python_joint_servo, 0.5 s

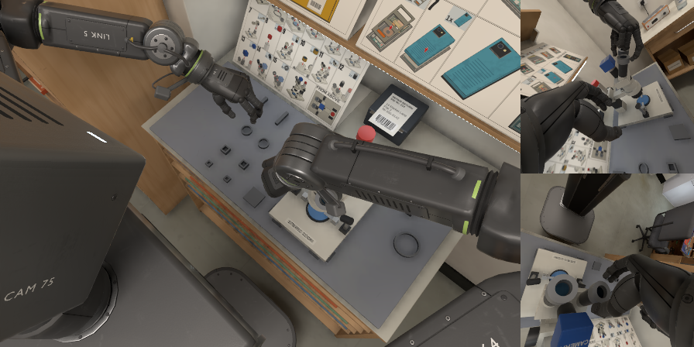R joints 107 22 -112 129 82 -52 -47, 362 11 281, 61 0 -79, -68 51 -53, 47, tips 13 9 104, 20 68 105, 5 69 105, -8 34 52, -18 33 47. L joints 90 81 -108 127 -68 29 137, 402 190 269, 10 -24 -97, -37 89 -26, 38, tips 13 -14 104, 19 -65 105, 5 -65 105, -9 -34 55, -18 -33 50. Torso joints 847. Base. Camera 144 -141 883, 28 32 -91, 68 -73 -5
right.servo_j([1.868, 0.386, -1.955, 2.246, 1.436, -0.910, -0.827])
right.gripper.move(0.047)
right.move_thumb(0.013, 0.009, 0.104)
right.move_index(0.020, 0.068, 0.105)
right.move_middle(0.005, 0.069, 0.105)
right.move_ring(-0.008, 0.034, 0.052)
right.move_little(-0.018, 0.033, 0.047)
left.servo_j([1.564, 1.406, -1.892, 2.208, -1.188, 0.507, 2.395])
left.gripper.move(0.038)
left.move_thumb(0.013, -0.014, 0.104)
left.move_index(0.019, -0.065, 0.105)
left.move_middle(0.005, -0.065, 0.105)
left.move_ring(-0.009, -0.034, 0.055)
left.move_little(-0.018, -0.033, 0.050)
torso.move(0.847)
base.move(0.000, 0.000, 0.000)

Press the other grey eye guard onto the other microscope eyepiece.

right.servo_j([1.918, 0.549, -1.894, 2.367, 1.518, -0.916, -0.722])
right.move_middle(0.005, 0.068, 0.105)
right.move_ring(-0.008, 0.034, 0.054)
right.move_little(-0.018, 0.033, 0.048)
left.servo_j([1.565, 1.403, -1.893, 2.208, -1.193, 0.506, 2.402])
left.gripper.move(0.039)
left.move_thumb(0.013, -0.013, 0.104)
left.move_index(0.019, -0.064, 0.105)
left.move_ring(-0.009, -0.034, 0.056)
